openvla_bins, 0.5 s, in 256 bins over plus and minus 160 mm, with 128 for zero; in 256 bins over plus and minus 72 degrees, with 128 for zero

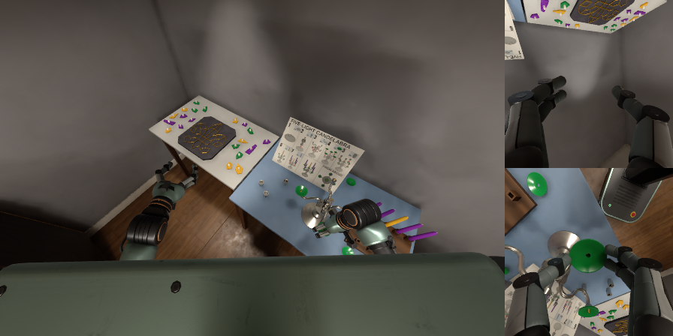R 288 241 670, -5 49 87, -92 31 -23, 48, tips 0 -35 145, 12 30 146, -12 29 146. L -252 -2 602, 6 -68 73, -98 -18 -9, 68, tips 0 43 146, 12 -41 147, -12 -42 147. Base. Camera 1683, 0 -54 -84

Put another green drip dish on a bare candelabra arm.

127 129 129 128 128 128 66 128 128 128 128 128 128 128 128 128 128 128 128 128 128 128 137 128 128 128 128 128 128 128 128 128 128 128 128
